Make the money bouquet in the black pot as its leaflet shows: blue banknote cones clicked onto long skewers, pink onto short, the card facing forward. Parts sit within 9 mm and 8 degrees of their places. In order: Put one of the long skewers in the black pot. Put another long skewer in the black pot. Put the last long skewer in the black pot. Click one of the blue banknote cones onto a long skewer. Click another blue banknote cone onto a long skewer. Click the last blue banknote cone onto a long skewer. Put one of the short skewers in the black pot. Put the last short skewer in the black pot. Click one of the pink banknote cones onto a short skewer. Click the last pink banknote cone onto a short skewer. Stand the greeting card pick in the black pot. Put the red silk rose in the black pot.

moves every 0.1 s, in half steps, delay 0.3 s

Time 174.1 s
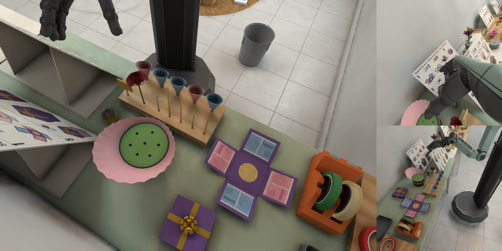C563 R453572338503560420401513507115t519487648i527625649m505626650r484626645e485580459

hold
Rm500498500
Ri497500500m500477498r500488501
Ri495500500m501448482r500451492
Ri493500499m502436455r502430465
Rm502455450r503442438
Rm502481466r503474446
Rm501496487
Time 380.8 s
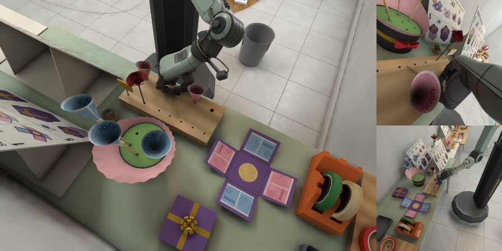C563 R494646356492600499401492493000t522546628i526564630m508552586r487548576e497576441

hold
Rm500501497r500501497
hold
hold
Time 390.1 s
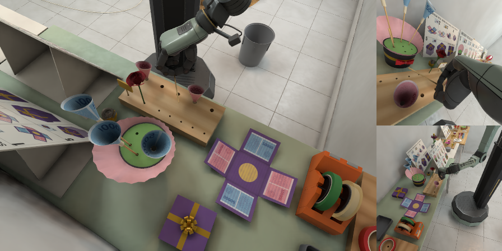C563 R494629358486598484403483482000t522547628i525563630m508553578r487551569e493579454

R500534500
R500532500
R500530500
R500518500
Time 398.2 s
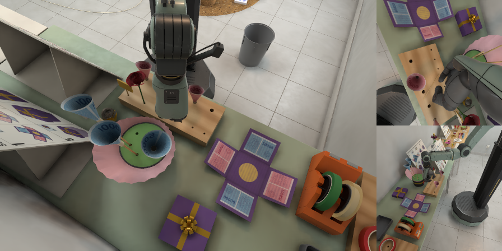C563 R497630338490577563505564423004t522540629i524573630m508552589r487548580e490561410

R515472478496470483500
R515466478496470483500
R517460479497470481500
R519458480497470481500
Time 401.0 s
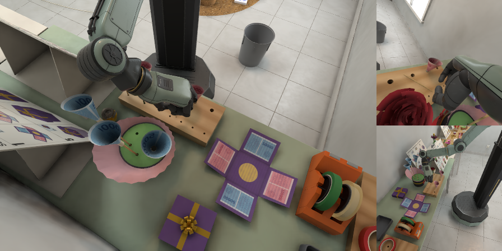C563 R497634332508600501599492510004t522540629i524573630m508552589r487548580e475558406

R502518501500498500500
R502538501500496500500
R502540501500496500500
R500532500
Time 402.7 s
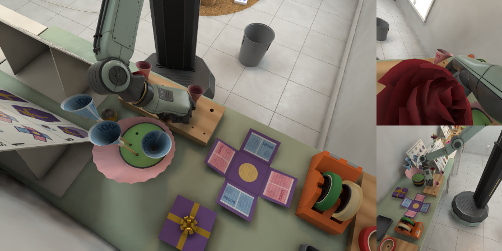C563 R497646332508600501599492513004t522540629i524573630m508552589r487548580e474551398

hold
hold
Rt500501500i500497500
Rt499502500i500496500
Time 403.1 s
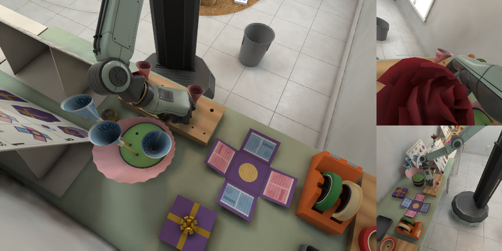C563 R497646332507600501599493512003t523540628i524573630m508552589r487548580e474550397

Rt499503501i500495501
Rt500503501i501495500
R501504503t500503501i500495500
Rt500503500i500495500
Rt500503500
Rt500504500i500498500
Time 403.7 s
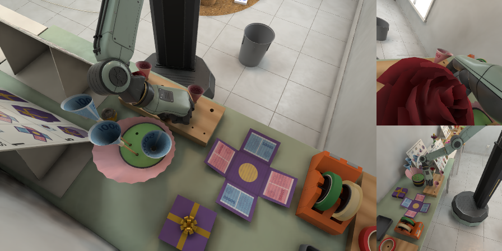C563 R497646332507600501599492512000t522543628i525568631m508552589r487548580e474550397

hold
Rt500500499i500499499
Rt501502498i501497498m500500497r500500497
Ri501496498m500499496r500500496
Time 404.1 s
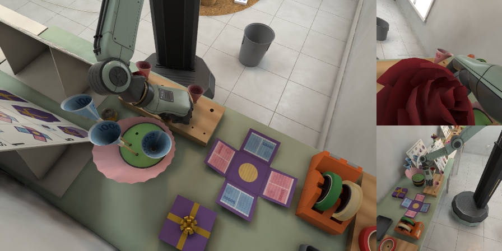C563 R498646332507600501599492512000t522546628i525563630m508552589r487548580e474550397

hold
R499504502i500497499m500500496r500500497
Rm500500496r500500497
hold
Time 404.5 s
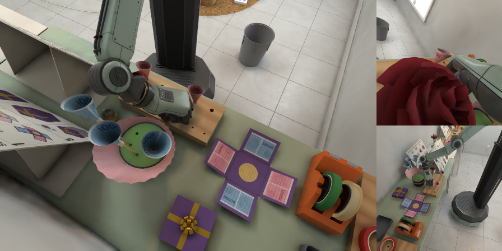C563 R498646332507600501599492512000t522546628i525563630m508552587r487548577e474550397

Rm500500496r500501497
hold
Rm500501497r500501497
hold
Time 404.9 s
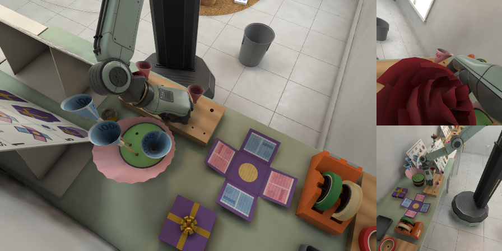C563 R498646332508600501599492512000t522546628i525563630m508552582r487548573e474550397

Rm500501499r500501498
R500498500
R500492500
R499486502
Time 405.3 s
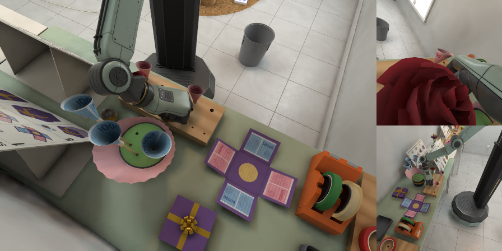C563 R498646332508600501599492512000t522546628i525563630m508553579r487550570e474550397

R499484502
R500482500
R500482500
R500482500
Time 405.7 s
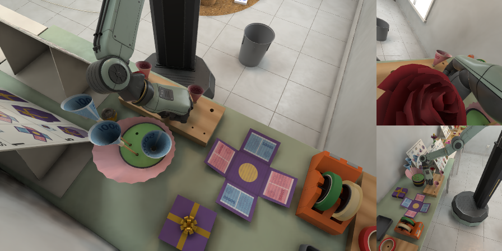C563 R497644332507600501599493512000t522546628i525563630m508553578r487551569e475552400

R500482500
R500482500
R500482500
R500486500
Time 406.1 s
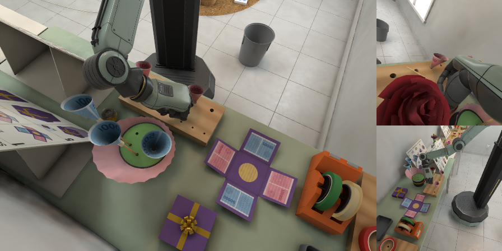C563 R497640332507600501599493512000t522546628i525563630m508553578r487551569e475555402

hold
hold
hold
hold
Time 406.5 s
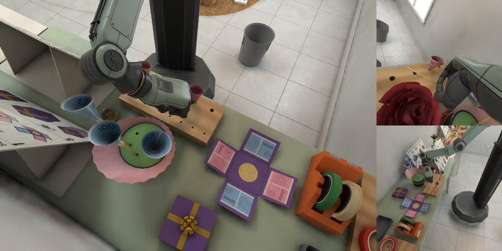C563 R497636332507600501599493513000t522546628i525563630m508553578r487551569e475556404

R500482500
R503462499501502503500
R503456497500504506500
R504456495500508511500
R506450492500514515500
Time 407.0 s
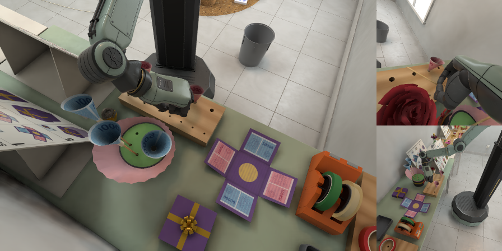C563 R497634332507600501599493512000t522546628i525563630m508553578r487551569e475557405

R508444490501518520500
R508436490501520524500
R508430490501522524500
R506430490498522525500
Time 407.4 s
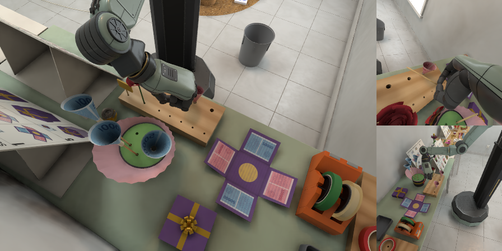C563 R498623331498600500600502504000t522546628i525563630m508553578r487551569e478560409

R504432491496524524500
R505436493496524524500
R502438494496524526500
R500440496494524526500
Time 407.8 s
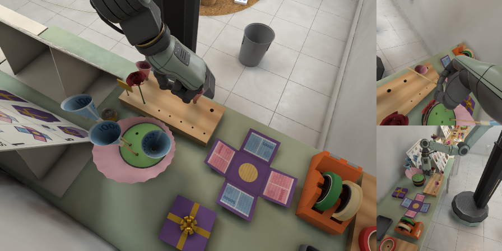C563 R499608329479598501597521487000t522546628i525563630m508553578r487551569e482562411

R499444497492522525500
R497448501490522524500
R495450502488524523500
R494456504488524523500
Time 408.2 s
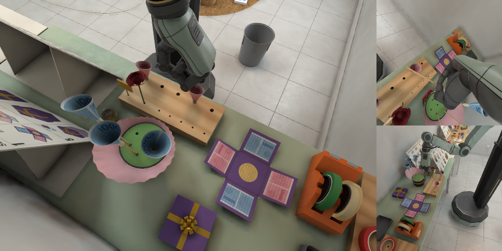C563 R498594328461592502587537468000t522546628i525563630m508553578r487551569e487562411

R491462505486522524500
R490468509484520524500
R488472513482520523500
R485476515480520522500
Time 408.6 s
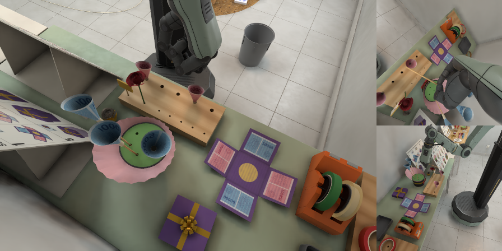C563 R496583328446584502572547449000t522546628i525563630m508553578r487551569e492562411

R483482515476518521500
R482488518476518521500
R480492518475516520500
R481494516473514519500
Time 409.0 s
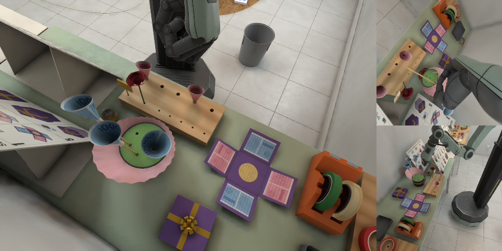C563 R493576331434575500555548432000t522546628i525563630m508553578r487551569e496565416

R479498515473514519500
R476504512473514519500
R475508509471512518500
R474512505469510517500
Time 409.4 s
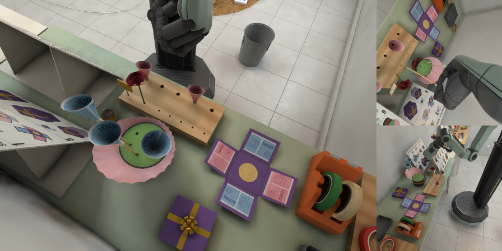C563 R488574334424564494539539417000t522546628i525563630m508553578r487551569e497570426

R474514500469508517500
R472520495468506515500
R470526490468504515500
R467530484466500514500
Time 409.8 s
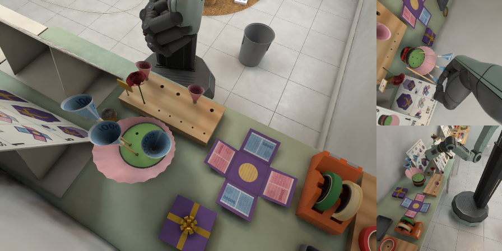C563 R482575336415552489526523406000t522546628i525563630m508553578r487551569e495575439

R467536480466498514500
R465542475467496512500
R465548470465492512500
R465550468468490510500
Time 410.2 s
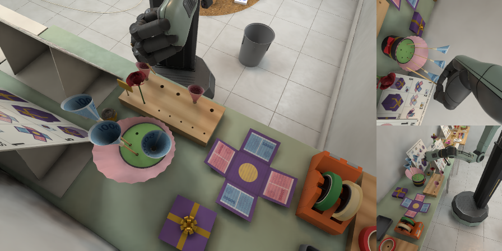C563 R475580332410539480522501403000t522546628i525563630m508553578r487551569e492578450

R470550468471490507500
R474544468476490505500t500502500i501497498
R479542472481490505500
R488540478486492503500
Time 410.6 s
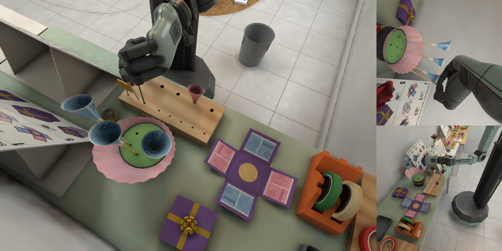C563 R467589325409526467528479406000t522546628i525563630m508553578r487551569e488579456

R496538483493494501500
R501534487497498501500
R504532491
R504520495
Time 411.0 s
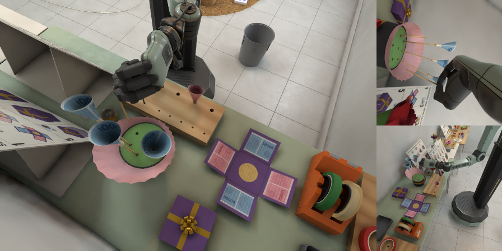C563 R464598319411518459534468412000t522546628i526563630m508553578r487551569e488579454

R501508498
hold
hold
R500500500499498497500
